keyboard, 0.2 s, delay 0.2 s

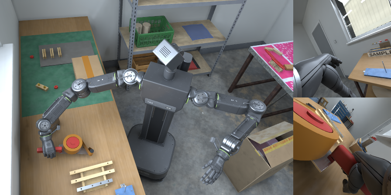R -388 1300 596, -6 99 -15, 48 -11 -87, 0, tips -6 24 94, 19 30 69, 5 28 68, -6 22 65, -14 21 64. L 409 1050 433, -50 83 -26, 32 45 83, 81, tips 12 10 103, 18 -89 104, 3 -90 106, -11 -90 102, -23 -88 86. Base. Camera 1336, 9 76 64, 99 -12 0

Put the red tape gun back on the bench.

R> f4
